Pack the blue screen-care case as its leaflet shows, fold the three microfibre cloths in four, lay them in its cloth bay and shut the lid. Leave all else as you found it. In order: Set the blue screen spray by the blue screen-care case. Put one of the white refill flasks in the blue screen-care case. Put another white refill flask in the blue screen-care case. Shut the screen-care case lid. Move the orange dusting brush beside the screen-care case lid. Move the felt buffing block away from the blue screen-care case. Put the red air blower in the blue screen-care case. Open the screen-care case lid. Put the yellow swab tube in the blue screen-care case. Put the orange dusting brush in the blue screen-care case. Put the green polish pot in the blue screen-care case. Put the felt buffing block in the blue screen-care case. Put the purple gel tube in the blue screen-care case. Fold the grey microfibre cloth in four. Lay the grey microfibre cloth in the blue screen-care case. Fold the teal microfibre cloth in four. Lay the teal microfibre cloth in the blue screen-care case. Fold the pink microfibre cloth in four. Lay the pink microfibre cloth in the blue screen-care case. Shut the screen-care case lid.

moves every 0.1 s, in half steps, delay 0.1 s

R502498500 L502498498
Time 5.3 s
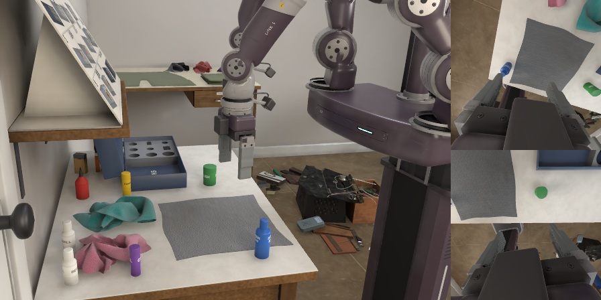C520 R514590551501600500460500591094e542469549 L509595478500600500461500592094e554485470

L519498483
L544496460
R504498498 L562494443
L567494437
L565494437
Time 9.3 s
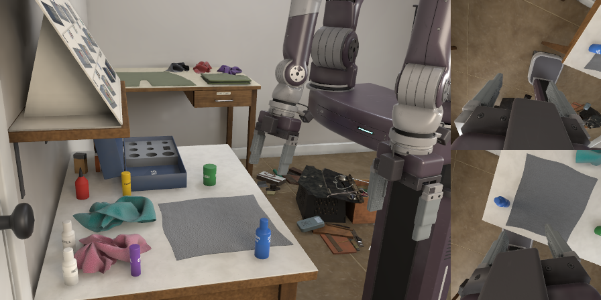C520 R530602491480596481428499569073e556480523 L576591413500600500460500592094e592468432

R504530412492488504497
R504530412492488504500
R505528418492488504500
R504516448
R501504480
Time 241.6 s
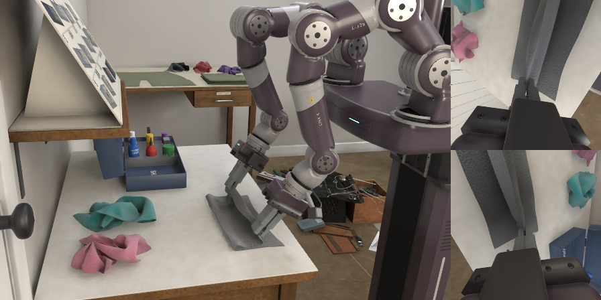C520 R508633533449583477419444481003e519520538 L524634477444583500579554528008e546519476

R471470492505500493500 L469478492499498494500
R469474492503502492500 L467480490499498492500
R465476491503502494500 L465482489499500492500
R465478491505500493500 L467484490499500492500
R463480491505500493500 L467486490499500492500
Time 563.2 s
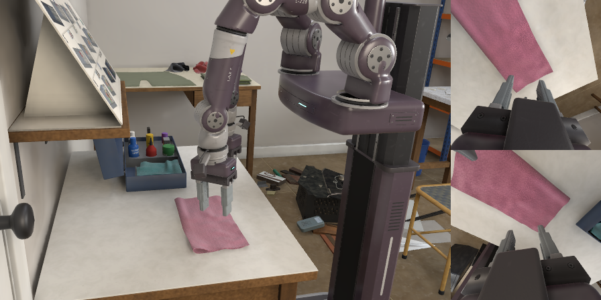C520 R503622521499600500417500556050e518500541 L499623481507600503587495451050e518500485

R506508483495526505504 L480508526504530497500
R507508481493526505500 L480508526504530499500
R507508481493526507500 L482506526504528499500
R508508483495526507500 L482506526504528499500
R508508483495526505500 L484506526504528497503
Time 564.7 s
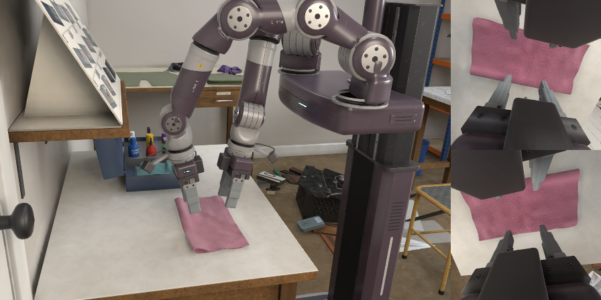C520 R507631505479598495474499597057e533512537 L484630499519598505526500403059e509514498

R502544502 L502542502
R500536502 L502536502
R502528502 L500526502
R502520502 L502520502
R502516502 L502516500
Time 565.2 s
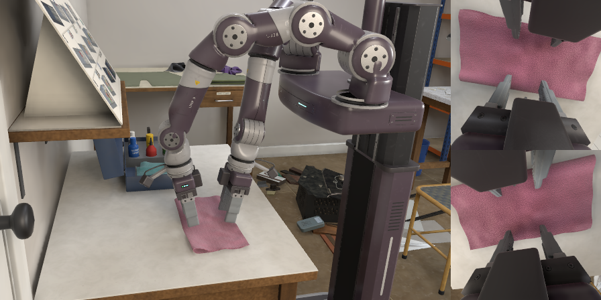C520 R507641505479598495476500597057e533521536 L484640500520598505524500403059e507523499

R502512502 L502514500
R502506500
R500506502 L502504502500500500497
hold
hold
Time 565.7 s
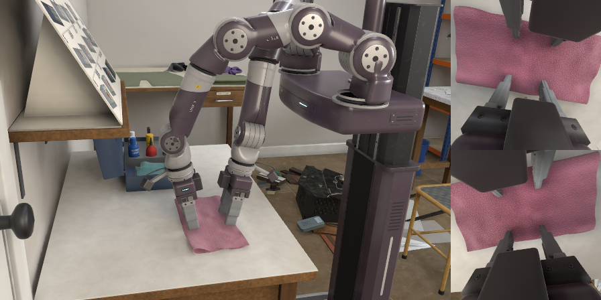C520 R507642505478598495475500597057e533524536 L484642500519598505524500403056e507525498

L502504500
hold
hold
R502506502500500500490 L502504500500500500492
R500506502500500500490
R500506502500500500503
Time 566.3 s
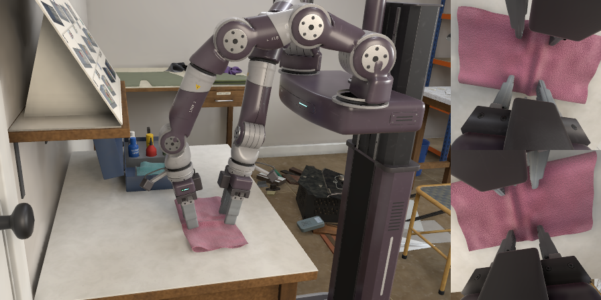C520 R507642505479598495475500597047e533524536 L484642500519598505524500403048e507526498

hold
R502506502498500500490 L502504500500500500492
R502506502498500500490
hold
hold
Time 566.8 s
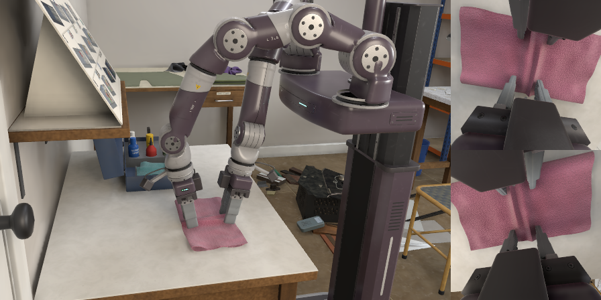C520 R507642505479598495476500597040e533524536 L484642500519598505524500403041e507525498

R500506500500500500492 L504504501500500500491
hold
hold
hold
hold
hold
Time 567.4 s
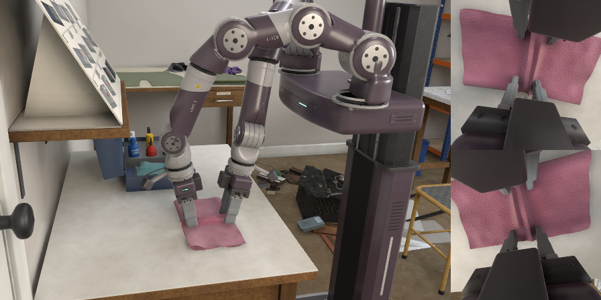C520 R507642505479598495476500597040e533524536 L484642500518598505524500403032e507525498

L504504501500500498503
hold
R500506502500500500492 L504504501500500498490
L504504501500500500490
hold
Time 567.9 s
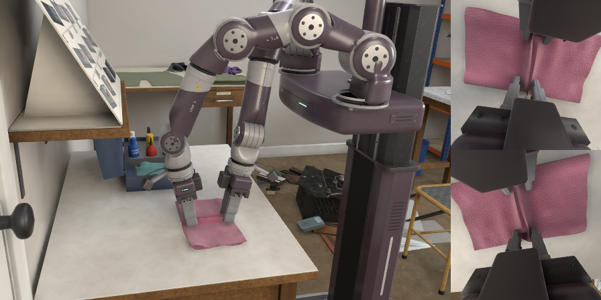C520 R507642505479598495476500597025e532524536 L484642500519598505524500403025e507525498

hold
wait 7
R502506502500500500490 L502504500500500498490
R502506502500500500490 L502504500500500498490
R502506502500500500503
hold
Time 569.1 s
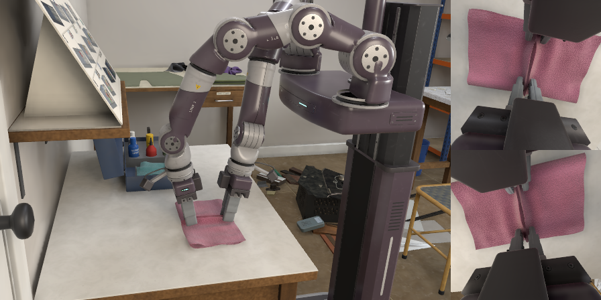C520 R507642505479598495476500597016e532524535 L484642500519598505524500403015e507526498

R501506504500500500491 L504504501500500500494
hold
hold
R502506502
R502506502500500500495 L502504502500500500495
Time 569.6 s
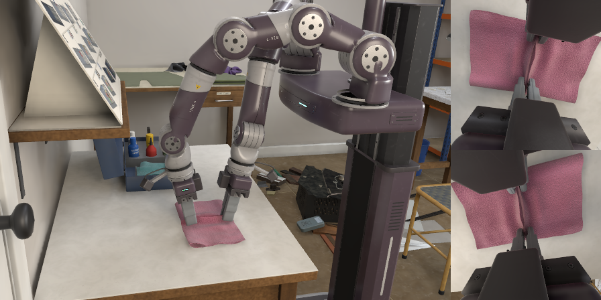C520 R507642505479598494476500597010e532524536 L484642500519598505524500403010e507525498

R502506502500500500495 L502504502500500500495
hold
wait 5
R501496504 L502496500
R501486504 L502486500
R502478502 L500480502
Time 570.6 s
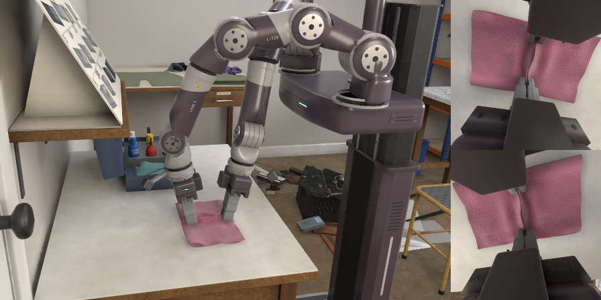C520 R507642505479598494476500597006e533523536 L484642500519598505524500403006e507525498

R504474503 L502476502
R504476503 L502476502
R504478503 L502476502
R502478502 L502476502
R502480500 L500478500
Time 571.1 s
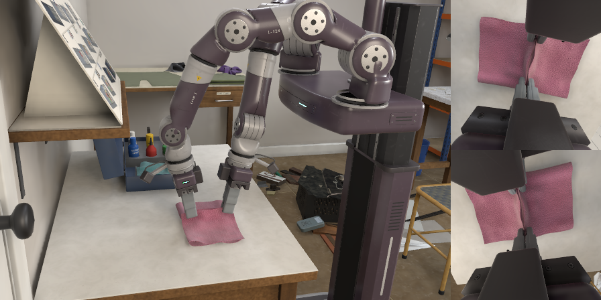C520 R507636505479598494476500597006e533518537 L484636500519598505524500403006e508520498

R502486502 L500486500
hold
hold
hold
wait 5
R502480502500498500500 L502480502498498500500
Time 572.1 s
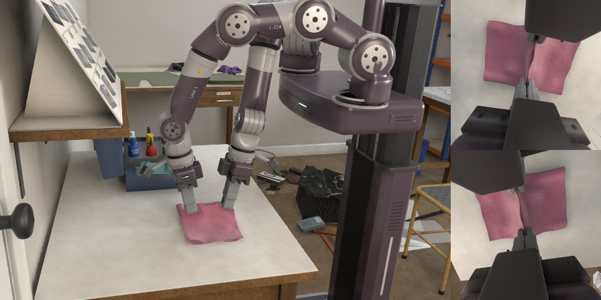C520 R507634505479598494476500597006e533515537 L484634499519598505524500403006e508517498

R504462503500496500500 L504460501498496500500
R503452504500496500500 L504450501500496500500
R505452505500496500500 L504452503500496500500
R503452504500496500500 L504452503500496500500
R503454504502496500500 L504452501500496500500
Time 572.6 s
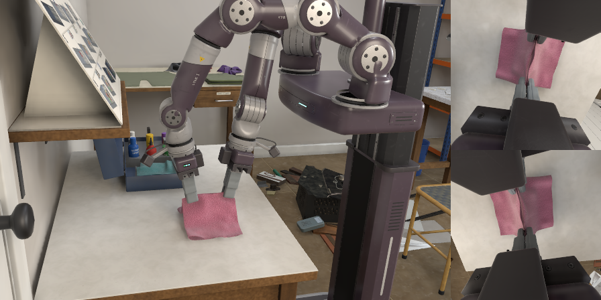C520 R507625506479598494473501596006e534507539 L484625499519598505527500404006e510510498

R503454506502494500500 L502452500500494500500
R501452508500490500500 L502450500500490500500
R498448516500484500500 L504448503500484498500
R497446520500480500500 L504446503500480498500
R495448522502478500500 L502446502500478500500
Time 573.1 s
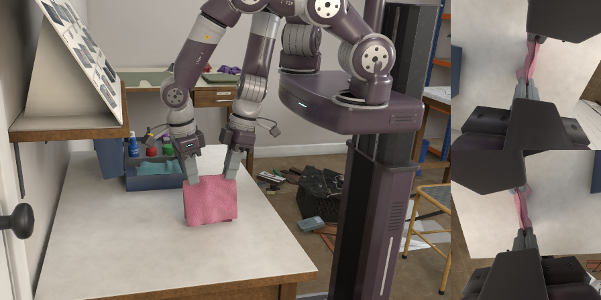C520 R507612507479597492465500594006e535496543 L485612499518598507535500406006e514499498

R493450521502476500500 L499448504500476500500
R490458527500474500500 L499456508500474500500
R485466534500474502500 L496464514500472502500
R480476542501472504500 L491476521500472502500
R476484547501470504500 L488482527500470502500
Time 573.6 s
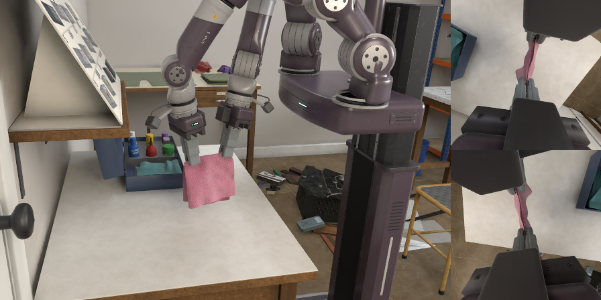C520 R504600514481597487445500584006e534484551 L485600501516598511555501416006e519490498

R471488549501470504500 L488488531499468504500
R469492550501468504500 L486490530499468504500
R469492550501468504500 L488492533499470504500
R467492550501468504500 L488492533499470504500
R467492550501468504500 L490492533501468504500
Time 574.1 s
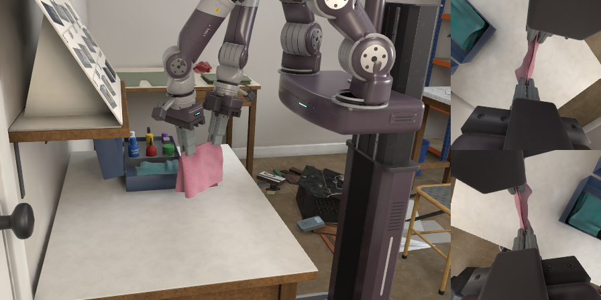C520 R496597526482597482424498565006e526478557 L481597509509599514576502435006e521488501

R467492548501470504500 L489490535501468504500
R467490548501470504500 L489490535501468506500
R467490548501470504500 L489490535501468506500
R468492546503468504500 L491492535501470504500
R468492546503468506500 L489492537501470504500
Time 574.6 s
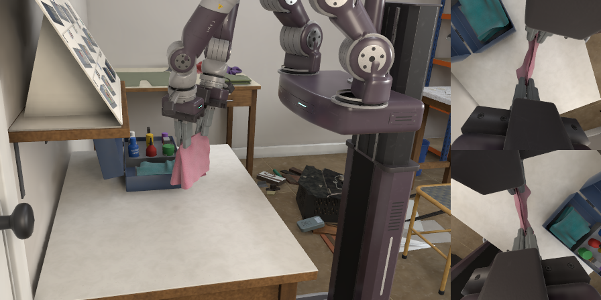C520 R487595539484596478409495542006e516474564 L478595517501599516591506459006e522486505

R465494548503470506500 L485492538501472506500
R463494550503474508500 L482494542501474508500
R461496551503478510500 L478496544501478510500
R459496551503480510500 L476496547501480510500
R459498551502482512500 L473496549501482510500
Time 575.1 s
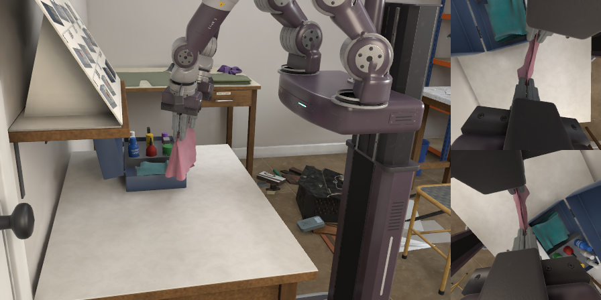C520 R476594552484595475402488516006e509474577 L472594529490598516598513484006e523485513

R459498551502482512500 L471498549500482512500
R457498551504482513500 L471498549500482512500
R457498551504484513500 L472496547502482512500
R457496551504484513500 L474498547502482512500
R459496551504484513500 L473498549502482512500
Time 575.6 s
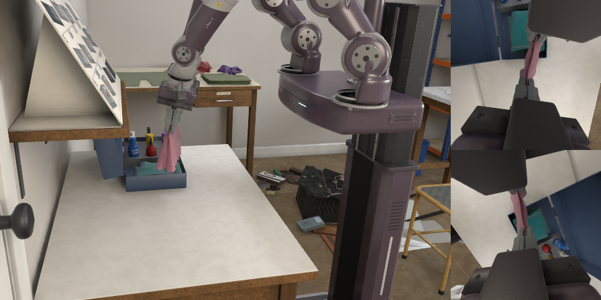C520 R465594564479594473402478501006e505476585 L465594541479597515598522499006e523487519

R459496551504482513500 L471498549502484512500
R457496549504482513500 L474498547502484512500
R456498545506484513500 L472500545502482514500
R456500541506486515500 L471502538502482514500
R460504529504490515500 L470504526500488514500
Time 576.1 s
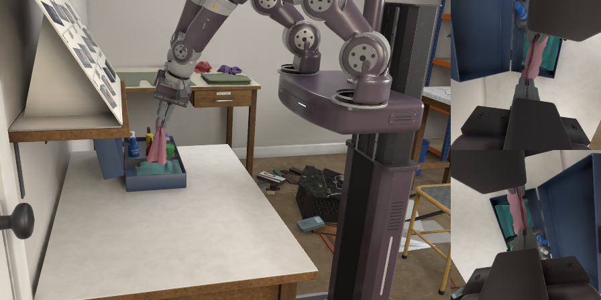C520 R454594577473592472406468485006e502479594 L458594555466593513594532515006e523491528

R462506515500494514500 L470508514498494512500
R463510503500498514500 L468512500498498514500
R464512495498500516500 L467516492498500514500
R465516491498500516500 L467518488496500514500
R463514491498500516500 L465518487494500513500
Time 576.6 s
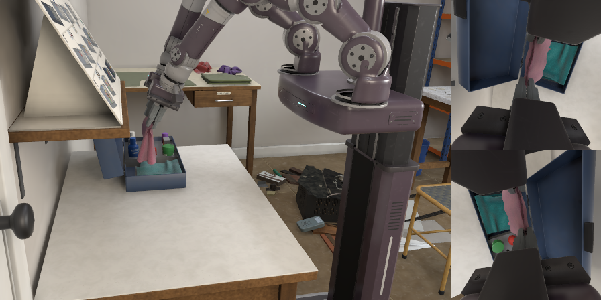C520 R443597581464588470412457479006e497484597 L449597559455589510588543521006e521498531

R465516491498502514500 L465516487496500516500
R467514492498502514500 L468516486496500516500
R479508493499502510500 L481510487
hold
hold
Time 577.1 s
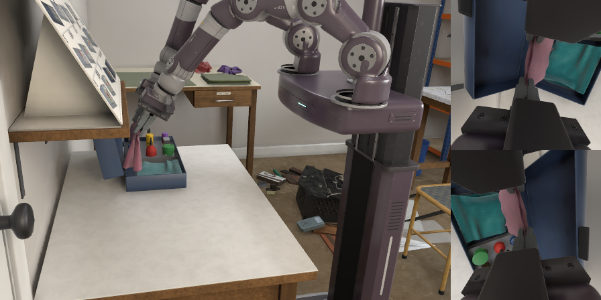C520 R435601579455583468417447480006e493491597 L440601557445583508583552519006e519507531

hold
hold
hold
hold
hold
